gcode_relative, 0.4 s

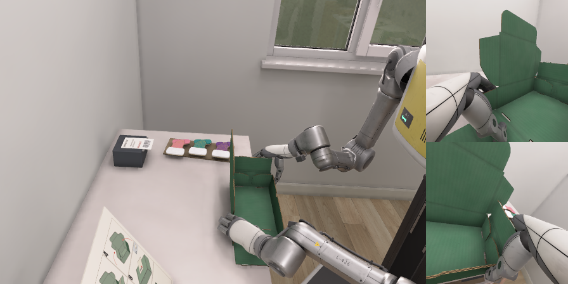R 506 -120 859, 19 5 -98, 84 -53 14, 68, tips 11 7 134, 24 92 136, 7 92 136, -11 91 132. L 601 107 828, 0 -72 -69, -90 31 -32, 62, tips 13 -14 129, 24 -91 135, 6 -92 135, -11 -92 131. Base. Camera 721 858 1598, -2 -85 -53, -100 -1 6

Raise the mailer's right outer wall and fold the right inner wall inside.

T1 G91 G1 X0.2 Y0.1 Z7.3 A-5.0 B-10.3 C3.6 S65.9
T2 G91 G1 X-0.2 Y0.0 Z-2.4 A0.0 B0.0 C0.0 S74.7
